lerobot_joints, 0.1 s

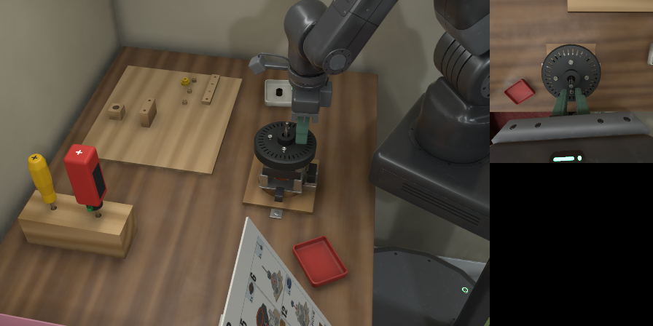R joints -54 26 122 0 33 23, 287 199 942, 0 -1 -100, 51 -86 0, 15. Torso joints 508. Camera -86 896 1633, 42 -58 -70, -81 -59 1
{"j1.pos": -53.7, "j2.pos": 25.9, "j3.pos": 121.7, "j4.pos": -0.1, "j5.pos": 32.6, "j6.pos": 23.0, "grip.pos": 14, "t1.pos": 508.0}

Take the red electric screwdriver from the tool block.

{"j1.pos": -53.8, "j2.pos": 20.0, "j3.pos": 118.6, "j4.pos": 0.0, "j5.pos": 41.6, "j6.pos": 23.1, "grip.pos": 14, "t1.pos": 508.1}
